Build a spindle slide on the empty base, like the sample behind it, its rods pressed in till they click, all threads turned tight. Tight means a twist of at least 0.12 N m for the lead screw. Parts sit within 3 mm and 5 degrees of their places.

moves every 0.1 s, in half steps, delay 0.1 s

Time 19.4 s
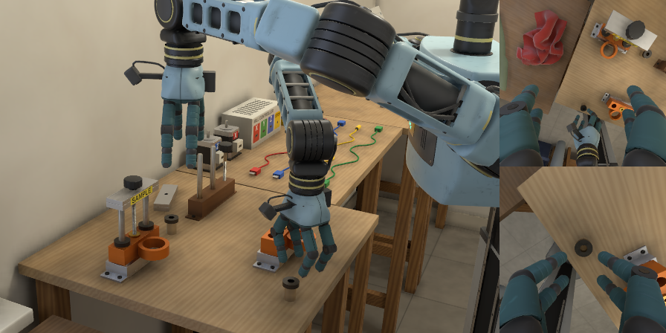C521 R529639501500600500442500582040t519472631i519528631m481528631r481472631e525560573 L478587498500600500502500600112t519566631i519434631m481434631r481566631e533536445

hold
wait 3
L504498504
hold
hold
L504498502
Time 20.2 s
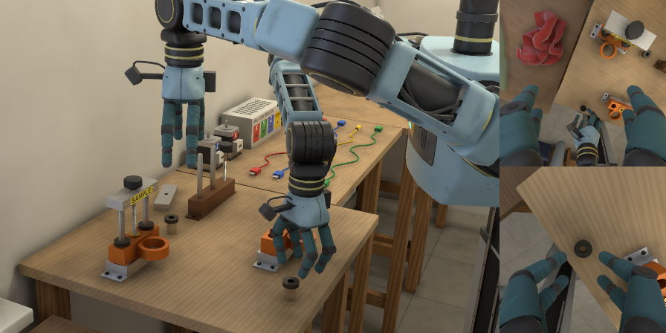C521 R529639501500600500442500582041t519472631i519529631m481528631r481472631e525560573 L478587498500600500502500600112t519566631i519434631m481434631r481566631e533536445

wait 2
R500506502
R500516502
R500530502
R500542502
R502542502
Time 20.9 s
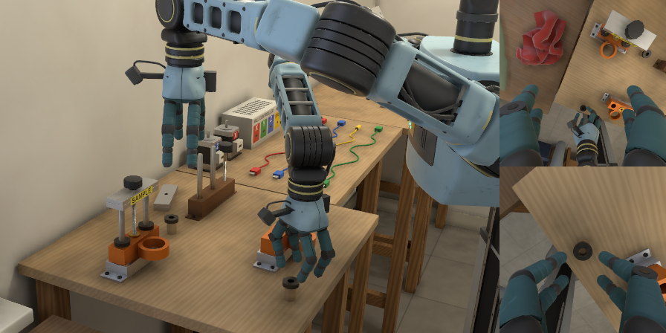C521 R528643501500600500442500582041t519472631i519529631m481528631r481472631e525562573 L478587498500600500502500600112t519566631i519434631m481434631r481566631e533536445

R502534502500502502500
hold
hold
R502502502500500500500
hold
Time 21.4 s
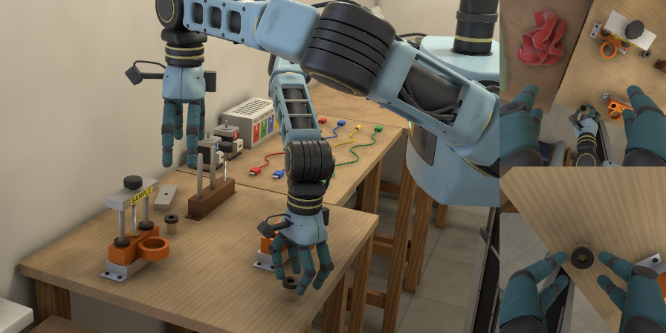C521 R528647501500600500443500582041t519472631i519529631m481528631r481472631e525564572 L478587498500600500502500600112t519566631i519434631m481434631r481566631e533536445

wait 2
Rt500504501i500495500m500491501r500505500
hold
Rt500504500i500495500m500495500r500505500
Rt500506500i500495500m500496500r500505500
Ri500495500r500505500
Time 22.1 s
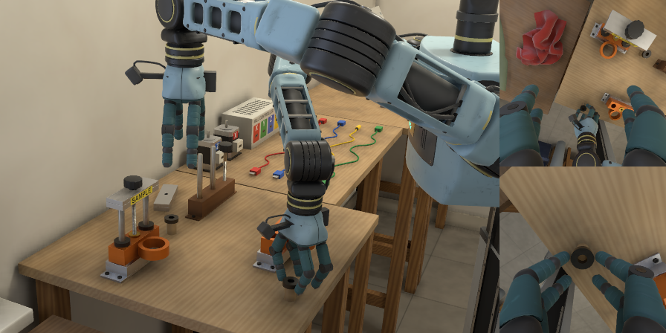C521 R528647501500600500443500582030t519477631i519523631m481521631r481477631e525564572 L478587498500600500502500600112t519566631i519434631m481434631r481566631e533536445

Rt500503499i500496499m500494499r500505499
Rt500505498i500491497m500490497r500509497
Rt500507497i500488496m500488496r500510496
R502492502i500489497
R502482502t500508498i500488497m500494498r500506498
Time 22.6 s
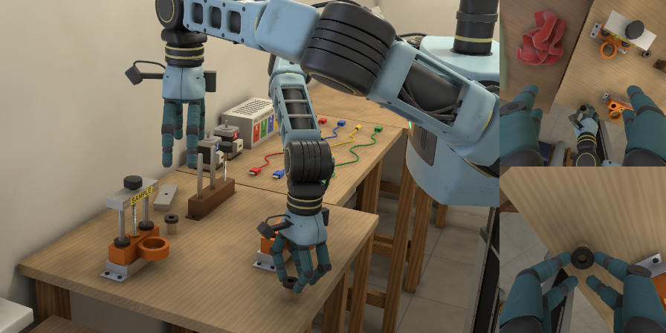C521 R528647501500600500443500582025t519480630i519521631m481509628r481488628e525564572 L478587498500600500502500600112t519566631i519434631m481434631r481566631e533536445

R501464508500504500500r500503500
R497444522500510500500
R493434543500520500500
R488434567500532500500t500505499i500490497m500502501r500498501
R485440583500540500500t500504499i500493497m500504501r500496501
